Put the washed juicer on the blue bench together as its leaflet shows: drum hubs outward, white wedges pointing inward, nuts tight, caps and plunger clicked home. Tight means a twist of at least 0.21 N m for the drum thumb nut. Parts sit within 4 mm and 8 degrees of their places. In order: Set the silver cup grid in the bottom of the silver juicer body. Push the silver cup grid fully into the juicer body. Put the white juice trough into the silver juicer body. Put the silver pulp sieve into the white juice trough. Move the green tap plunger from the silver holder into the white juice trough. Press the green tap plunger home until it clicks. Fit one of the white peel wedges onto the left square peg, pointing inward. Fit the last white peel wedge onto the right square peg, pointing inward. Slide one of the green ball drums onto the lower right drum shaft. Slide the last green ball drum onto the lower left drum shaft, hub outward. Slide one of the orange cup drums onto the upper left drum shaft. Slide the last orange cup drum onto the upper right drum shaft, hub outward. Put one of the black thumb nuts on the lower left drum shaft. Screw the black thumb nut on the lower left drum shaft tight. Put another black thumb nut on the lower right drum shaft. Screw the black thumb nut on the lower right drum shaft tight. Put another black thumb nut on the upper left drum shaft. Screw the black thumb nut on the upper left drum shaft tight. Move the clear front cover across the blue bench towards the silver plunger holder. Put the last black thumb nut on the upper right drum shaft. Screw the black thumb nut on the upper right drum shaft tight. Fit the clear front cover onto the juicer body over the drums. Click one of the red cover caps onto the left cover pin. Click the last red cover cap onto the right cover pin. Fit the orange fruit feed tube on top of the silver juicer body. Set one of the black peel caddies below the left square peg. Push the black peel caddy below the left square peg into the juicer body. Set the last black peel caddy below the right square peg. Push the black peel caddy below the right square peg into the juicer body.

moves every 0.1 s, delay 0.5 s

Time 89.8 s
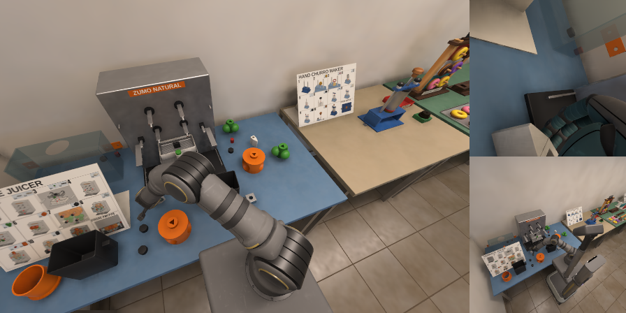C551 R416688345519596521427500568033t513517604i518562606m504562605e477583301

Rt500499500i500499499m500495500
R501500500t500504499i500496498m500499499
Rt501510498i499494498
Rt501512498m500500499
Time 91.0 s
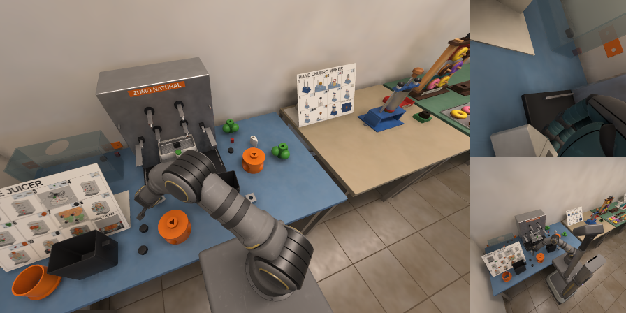C551 R416686345519596521427500568020t513522605i518554606m504555605e477582301

R504480500503494495500
R507462500507488489500
R510453500511481483500
R510456500513477480500
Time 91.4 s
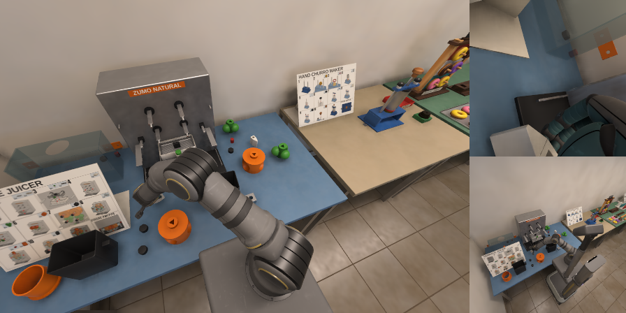C551 R416683344519596521427500568020t513521605i518554606m504554605e479580301

R509462501514475478500
R508467502514475477500
R506471503515474476500
R505475504515474476500
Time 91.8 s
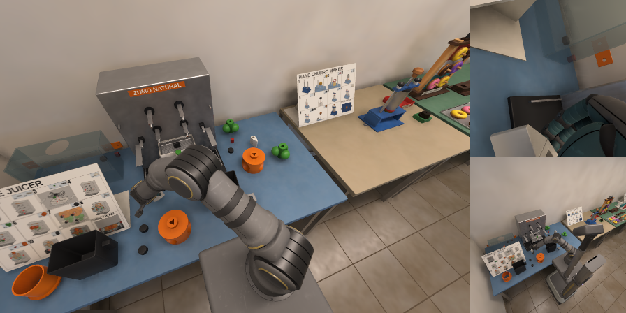C551 R417676345523593527422502562020t513521605i518554606m504554605e481577300

R504478505515474477500
R503480505515474477500
R502482505515474477500
R501483506515474477500
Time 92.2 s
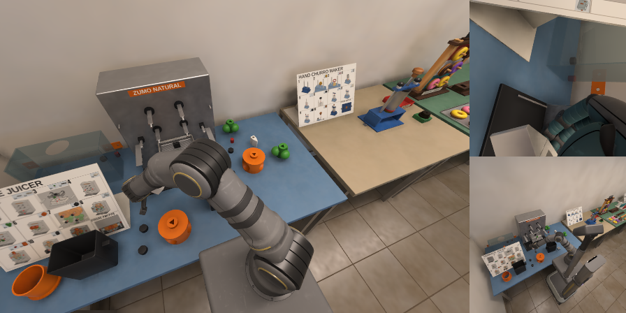C551 R420663346534580549409515539020t513521605i518554606m504554605e485570297

R500486507515474477500
R499487508515474477500
R499489509515474477500
R498490510515474477500
